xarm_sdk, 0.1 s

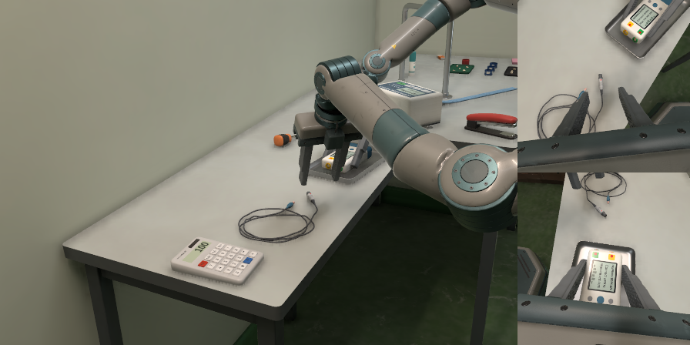R 492 -496 830, 45 47 -76, 72 -70 0, 69. L 587 -308 875, 5 -42 -91, -99 -11 0, 60. Camera 815 773 1354, -8 -92 -39, -99 11 -5
right.set_servo_cartesian([492.4, -496.3, 830.4, 180.0, -40.6, 45.8])
right.set_gripper_position(461)
left.set_servo_cartesian([586.5, -307.8, 875.2, -179.8, -25.2, -83.9])
left.set_gripper_position(397)

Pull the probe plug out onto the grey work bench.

right.set_servo_cartesian([492.0, -497.1, 826.3, 180.0, -40.4, 45.9])
right.set_gripper_position(392)
left.set_servo_cartesian([571.1, -284.0, 916.3, -180.1, -25.1, -83.9])
